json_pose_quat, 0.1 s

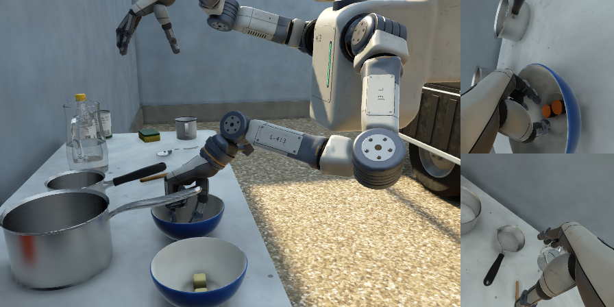R 517 9 373, 0 0 -100, 100 0 0, 96, tips 15 -12 123, 21 106 124, 4 106 125, -13 107 122, -28 104 102. L 461 210 39, 19 36 -92, -84 54 4, 16, tips 15 -25 124, 15 -68 125, 7 -43 69, -9 -41 60, -22 -40 54. Camera 461 919 403, -13 -94 -30, -99 14 -1
{"right": {"position": [0.517, 0.009, 0.373], "rotation": [0.000, -0.707, -0.707, 0.000], "gripper": 0.096, "thumb": [0.015, -0.012, 0.123], "index": [0.021, 0.106, 0.124], "middle": [0.004, 0.106, 0.125], "ring": [-0.013, 0.107, 0.122], "little": [-0.028, 0.104, 0.102]}, "left": {"position": [0.461, 0.210, 0.039], "rotation": [0.171, -0.466, 0.861, 0.115], "gripper": 0.016, "thumb": [0.015, -0.025, 0.124], "index": [0.015, -0.068, 0.125], "middle": [0.007, -0.043, 0.069], "ring": [-0.009, -0.041, 0.060], "little": [-0.022, -0.040, 0.054]}}

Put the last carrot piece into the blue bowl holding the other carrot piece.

{"left": {"position": [0.461, 0.201, 0.079], "gripper": 0.017, "thumb": [0.015, -0.022, 0.124], "index": [0.015, -0.071, 0.125], "middle": [0.006, -0.044, 0.073], "ring": [-0.009, -0.040, 0.064], "little": [-0.021, -0.040, 0.056]}}
